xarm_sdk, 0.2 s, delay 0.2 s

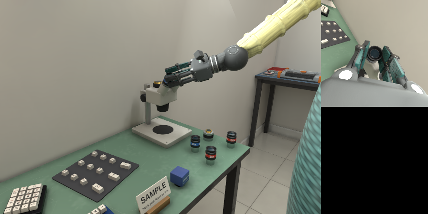R 691 -33 278, 70 63 -32, 71 -57 42, 35. Camera 41 452 465, 78 -52 -35, -56 -83 -2
arm.set_servo_cartesian([690.6, -33.3, 277.6, 127.3, -58.2, 99.1])
arm.set_gripper_position(268)

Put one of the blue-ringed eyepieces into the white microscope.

arm.set_servo_cartesian([698.5, -31.3, 267.4, 128.5, -57.9, 97.9])
arm.set_gripper_position(174)
